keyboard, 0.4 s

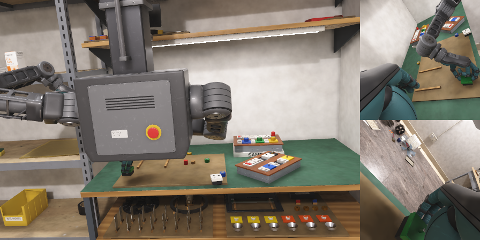R -274 464 1255, -34 94 6, -15 1 -99, 39, tips 15 22 124, 24 76 125, 7 76 125, -10 40 60. L -490 208 1311, -1 100 1, -92 0 -40, 96, tips 15 12 123, 21 -106 124, 4 -106 125, -13 -107 122. Base. Camera 538, -2 21 98, 100 8 0

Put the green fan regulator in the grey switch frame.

R> d80 r9 e16 x14 thumb -2 -12 5 index 0 6 2 middle 0 6 2 ring 0 1 -2
